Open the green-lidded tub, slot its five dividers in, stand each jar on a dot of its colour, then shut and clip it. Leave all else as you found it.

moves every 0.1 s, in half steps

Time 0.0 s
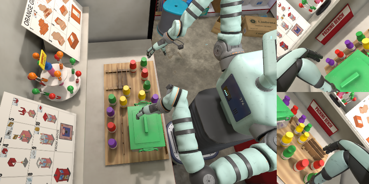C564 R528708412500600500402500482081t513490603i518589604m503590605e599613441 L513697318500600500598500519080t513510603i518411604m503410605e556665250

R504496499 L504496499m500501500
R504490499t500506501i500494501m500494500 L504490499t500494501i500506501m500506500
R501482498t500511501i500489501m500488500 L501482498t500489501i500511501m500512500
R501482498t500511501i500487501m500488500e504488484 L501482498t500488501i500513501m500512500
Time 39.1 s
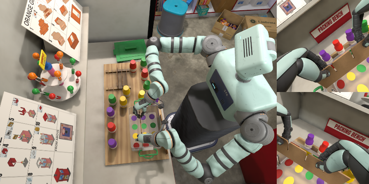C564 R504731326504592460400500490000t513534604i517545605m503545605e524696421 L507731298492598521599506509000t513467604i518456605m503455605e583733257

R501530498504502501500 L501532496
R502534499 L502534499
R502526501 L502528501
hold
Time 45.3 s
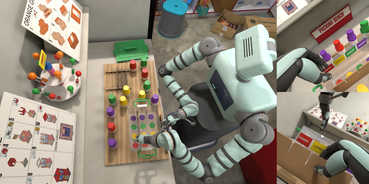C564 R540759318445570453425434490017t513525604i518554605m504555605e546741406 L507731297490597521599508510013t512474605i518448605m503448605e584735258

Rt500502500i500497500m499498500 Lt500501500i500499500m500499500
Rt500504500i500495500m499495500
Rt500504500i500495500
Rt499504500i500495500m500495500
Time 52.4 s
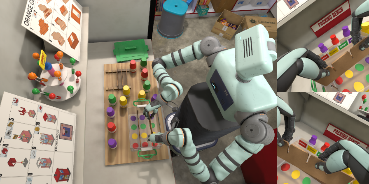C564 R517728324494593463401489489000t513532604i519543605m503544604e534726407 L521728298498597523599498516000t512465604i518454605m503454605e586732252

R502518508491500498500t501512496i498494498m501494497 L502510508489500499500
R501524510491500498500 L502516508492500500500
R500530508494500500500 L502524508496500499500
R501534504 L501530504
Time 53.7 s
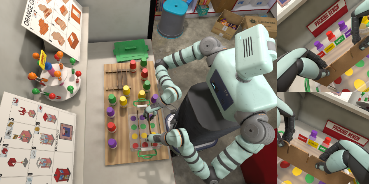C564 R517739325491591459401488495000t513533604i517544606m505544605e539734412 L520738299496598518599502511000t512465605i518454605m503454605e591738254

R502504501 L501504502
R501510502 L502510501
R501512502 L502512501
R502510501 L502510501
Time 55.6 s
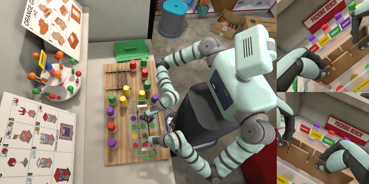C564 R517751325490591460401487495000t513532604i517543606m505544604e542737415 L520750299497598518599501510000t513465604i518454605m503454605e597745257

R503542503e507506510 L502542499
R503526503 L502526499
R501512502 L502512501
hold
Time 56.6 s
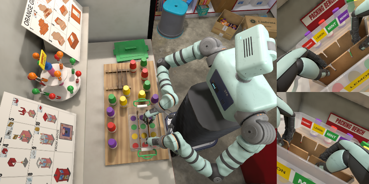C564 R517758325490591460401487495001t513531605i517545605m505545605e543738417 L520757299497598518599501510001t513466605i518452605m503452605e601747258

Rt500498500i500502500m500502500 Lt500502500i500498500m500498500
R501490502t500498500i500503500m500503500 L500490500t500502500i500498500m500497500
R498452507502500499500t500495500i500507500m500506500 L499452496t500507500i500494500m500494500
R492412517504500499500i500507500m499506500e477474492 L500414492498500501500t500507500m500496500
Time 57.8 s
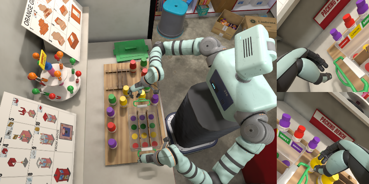C564 R495733359494599484401493492015t512526605i517553605m503552606e535721435 L511736272501600501599499511014t512474605i518448605m503447605e591732247

R447496590520500498500 L502498499498500501500
R447496590520500498500
R444498589520500498500
R446500588520500498500
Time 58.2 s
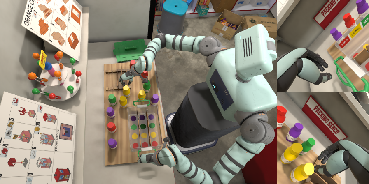C564 R482733380496600499401496490015t512526605i517553605m503552606e538715446 L512736272500600500599500510014t512474605i518448605m503447605e591732247

R446504588520500498500
R447510586520500498500
R448524581518500499500
R453542576516500499500
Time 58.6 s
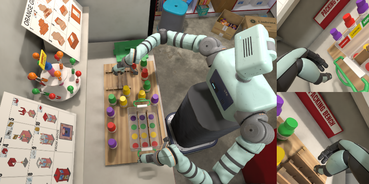C564 R470738400498599514401500490015t512526605i517553605m503552606e540712452 L512736272500600500599500510014t512474605i518448605m503447605e591732247

R466566557515500500500
R479580535511500501500
R492554517
hold
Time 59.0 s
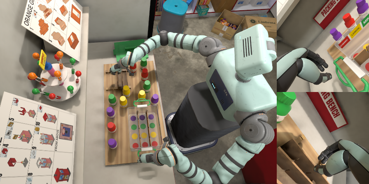C564 R466751407498598520401500490015t512526605i517553605m503552606e543716453 L511736273500600500599499510014t512474605i518448605m503447605e591732247

hold
hold
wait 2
R501498498
hold
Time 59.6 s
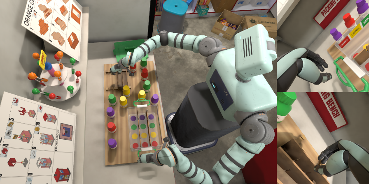C564 R466751407498598520401500490015t512526605i517553605m503552606e543717453 L511736273500600500599500510014t512474605i518448605m503447605e591732247

hold
hold
R502516499
R504536499
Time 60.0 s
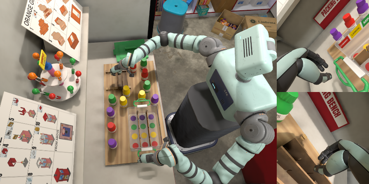C564 R466753407498598520401500490015t512526605i517553605m503552606e543718452 L512736272500600500599500510014t512474605i518448605m503447605e591732247

R504532499
R502518499
hold
hold
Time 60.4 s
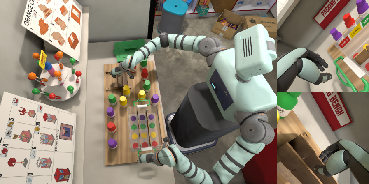C564 R466758406498598520401500490015t512526605i517553605m503552606e544720452 L512736273500600500599500510014t512474605i518448605m503447605e591732247

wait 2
Rt500504500i500497500m500497500
Rt500506500i500495500m500494500
Rt500506500i501495500
Rt500506500i500495500m500494500
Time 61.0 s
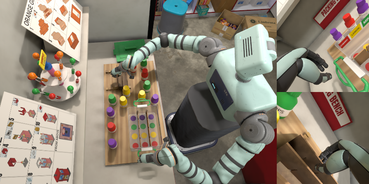C564 R466758406498598520401500490006t513530605i517549605m503548606e544720452 L512736273500600500599500510014t512474605i518448605m503447605e591732247

Rt500506500i500495500m500494500
Rt500505500i500494500
Rt501504498i500498499m500498498
Rt501509496i500496497m501497497
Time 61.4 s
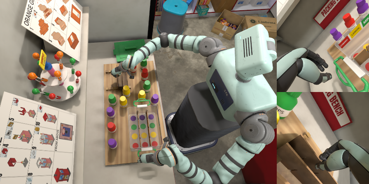C564 R466758406498598520401500490000t512532606i518545606m503545606e544720452 L512736272500600500599500510014t512474605i518448605m503447605e591732247

Rt502514494i499494496m501496497
Ri499494496
R504492499t501513495i499493497m500495498
R504472499
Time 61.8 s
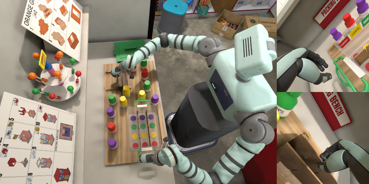C564 R466758406498598520401500490000t513534604i517545605m504545606e544720452 L511736273500600500599499510014t512474605i518448605m503447605e591732247

R502446499500496500500
R502418499500488500500
R502400501499480498500
R503390497499474498500
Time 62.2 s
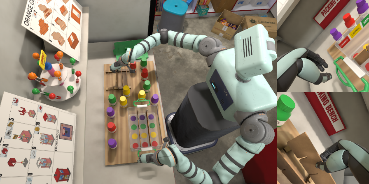C564 R466742407497598519402500481000t513534604i517545605m503545606e542712454 L511736272500600500599500510014t512474605i518448605m503447605e591732247

R507392490498472499500
R517408470498468499500
R525426449499466498500
R534452428499464498500
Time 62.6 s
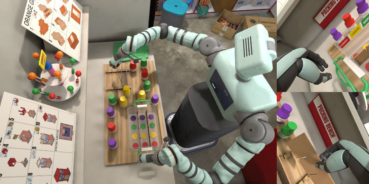C564 R469722400493598517409501458000t513534604i517545605m503545606e539703454 L512736273500600500599500510014t512474605i518448605m503447605e591732247

R541476411497464497500
R546490406497466497500e478514458
R547496403498466499500
R545498404498466499500
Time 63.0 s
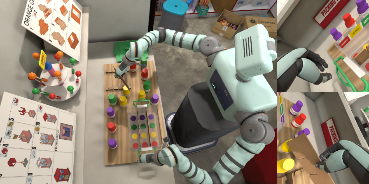C564 R478719379490599514424502435000t513534604i517545605m503545606e534704446 L511736272500600500599500510014t512474605i518448605m503447605e591731247

R545498404498466499500
R547496403498466499500
R547496403497466497500
R545498404497466497500e480514431
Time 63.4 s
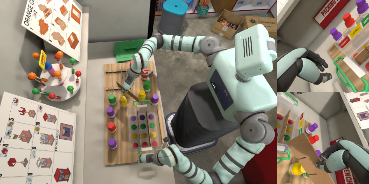C564 R487719360489599511441502419000t513534604i517545605m503545606e529705435 L512736272500600500599499510014t512474605i518448605m503447605e591731247

R545498404498466499500e483514426
R545496404498466499500e485508425
R545496404498466499500e489506424 L502496501
R546498406498466499500e494504421
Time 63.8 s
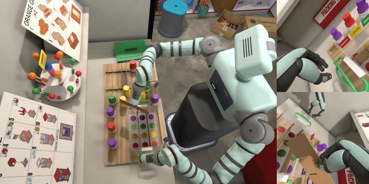C564 R496719338488599507464502407000t513534604i517545605m503545606e526707418 L512736272500600500599499510014t512474605i518448605m503447605e591732247

R546496406498466499500e498502420
R546496406498466499500t501511496m500494497e501500416
R544500406498466499500e507500415
R543508411498466499500e514504419
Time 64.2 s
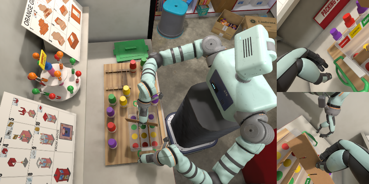C564 R506719316488599503490502400000t513534604i517545605m503545606e526707400 L512736272500600500599500510014t512474605i518448605m503447605e591732247

R538516423498468499500
R523512456498480499500
R509502487
hold
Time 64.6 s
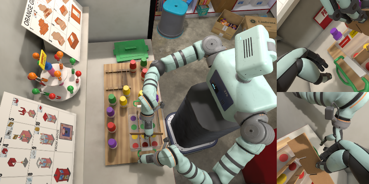C564 R513722302489599500509501400000t513534604i517545605m503544605e529707390 L512736272500600501599500510014t512474605i518448605m503447605e591732247

R500496506498500501500
hold
hold
hold
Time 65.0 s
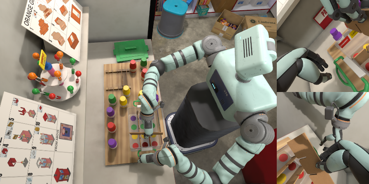C564 R512722302489599499510500400000t513534604i517545605m503544605e529708390 L512736272500600501599500510014t512474605i518448605m503447605e591732247

hold
hold
R502496506
hold
hold
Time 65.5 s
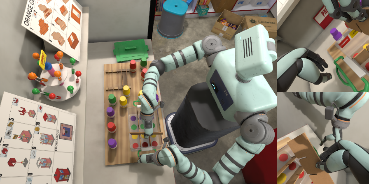C564 R512722303489599499510500400000t513534604i517545605m503544605e529708390 L512736272500600501599500510014t512474605i518448605m503447605e591732247

hold
R502500506491488505500
R503506510483480507500t500511496
R502514508488486503500
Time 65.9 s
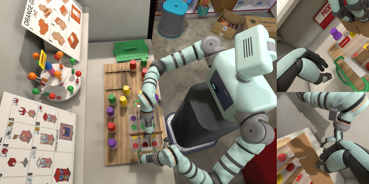C564 R512723303487599491518493402000t513534604i517545605m503544605e529712392 L512736272500600501599500510014t512474605i518448605m503447605e591732247

R499518504496494501500
R499516502499498502500
R498510501499500504500
R504512501498500509500
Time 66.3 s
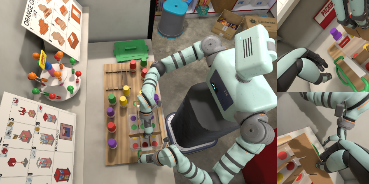C564 R512727303485598490520493402000t512534604i517545605m503544605e530715393 L512736272500600501599500510014t512474605i518448605m503447605e591732247

R509516504499500511500
R509522504499500511500
R507528504
R505532503
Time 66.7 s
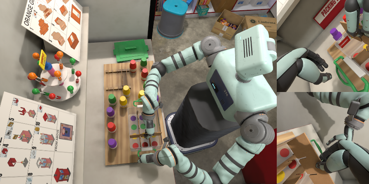C564 R513733303479597489521493402000t512534604i517545605m503544605e532719395 L512736272500600501599500510014t512474605i518448605m503447605e591732247

R502532501
R502518501
hold
hold
hold
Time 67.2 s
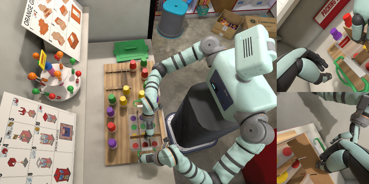C564 R513737303479597489521493402000t512534604i517545605m503544605e533722396 L512736272500600501599500510014t512474605i518448605m503447605e591732247

R502498501501502502500
hold
R504504501
R502510501
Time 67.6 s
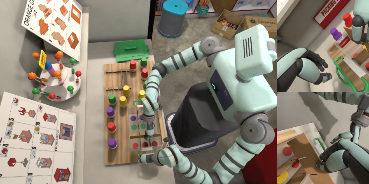C564 R513738303478597489520494402000t512534604i517545605m503544605e534723395 L512736272500600501599500510014t512474605i518448605m503447605e591732247

R501512502
R502512501
hold
Rt499511496i500492497
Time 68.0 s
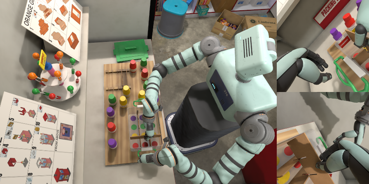C564 R513741303478597489520494402000t512534604i517545605m503544605e535724396 L512736272500600501599500510014t512474605i518448605m503447605e591732247

hold
R501498504
R501502504
R501522502
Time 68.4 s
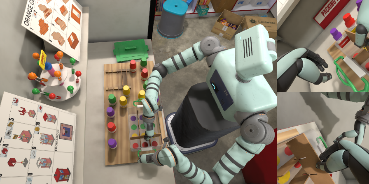C564 R513741303478597489520494402000t512534604i517545605m503544605e535724396 L512736272500600501599500510014t512474605i518448605m503447605e591732247

R501544502
R501554504498500499500e521534502
R501552504e523534500
R502540501
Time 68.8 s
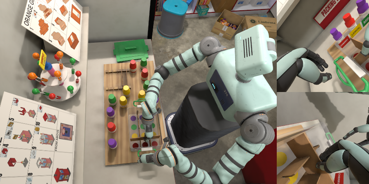C564 R513753303479597488520493402000t512534604i517545605m503544605e539731396 L512736272500600501599500510014t512474605i518448605m503447605e591732247

R502526501
R501510504
R501500504
hold
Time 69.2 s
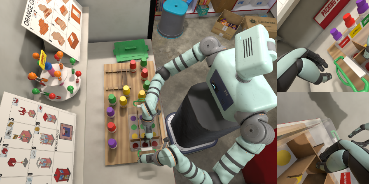C564 R513756303479597488520493402000t512534604i517545605m503544605e540733397 L512736272500600501599500510014t512474605i518448605m503447605e591732247

hold
Rt500506498i500496498m501497498
Rt501500500i500499500m500499500
Rt500499500i500501500m500501500
Rt500498500i500502500m500502500
Rt500498500i500502500m500502500
R501492502500502500500t500497500i500503500m500503500
R501454502499510498500t500494500i500506500m500506500
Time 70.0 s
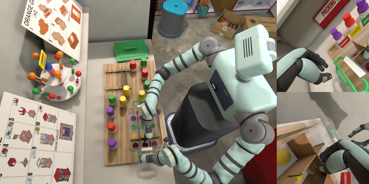C564 R513756303479597489519493402004t512531605i518548606m503548606e540733397 L512736272500600501599500510014t512474605i518448605m503447605e591732247

R501414504499520496500i500504500
R497404518499528496500
R491414534499532496500
R482438555498534494500
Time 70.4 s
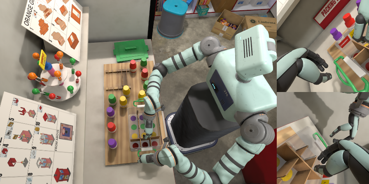C564 R512740306479597492503492400014t512526604i518552605m503553606e534725399 L512736272500600501599500510014t512474605i518448605m503447605e591732247

R473462572498534494500
R468482586498534494500e499506561
R468492592498534494500e505512567
R469496594498534494500e507508569
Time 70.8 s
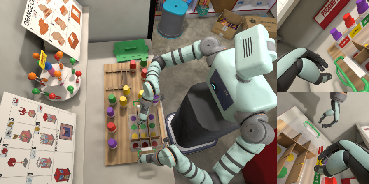C564 R506733322482598495476491403014t512526604i518552605m503553606e533725412 L512736272500600501599500510014t512474605i518448605m503447605e591732247

R467498595498534494500e510504570
R467498595498532494500e511502568
R467498595500532494500e512500565
R464498593501534496500
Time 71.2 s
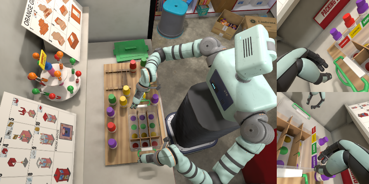C564 R497733346486599498449491415014t512526604i518552605m503553606e536726428 L512736272500600501599500510014t512474605i518448605m503447605e591732247

R464496593499534496500
R467496595498534494500
R467498595498532494500
R466498593499532496500e521494546
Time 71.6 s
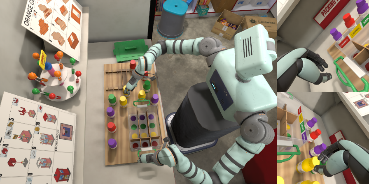C564 R489733367490599499428492431014t512526604i518552605m503553606e540724443 L512736272500600501599500510014t512474605i518448605m503447605e591732247

R466498593501534496500e520494540
R466498593500534494500e520488540
R466498593498534494500e519488538
R468500592499534496500e518490534
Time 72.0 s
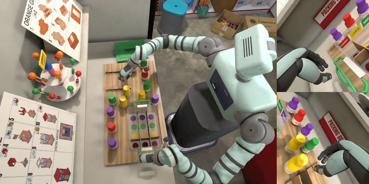C564 R482733386494600500414495449014t512526604i518552605m503553606e546722452 L512736273500600501599500510014t512474605i518448605m503447605e591732247

R471508587501534496500e516492529
R473524574501534496500e518502518
R480546560499534496500e519516507
R488570537499532496500e518532497
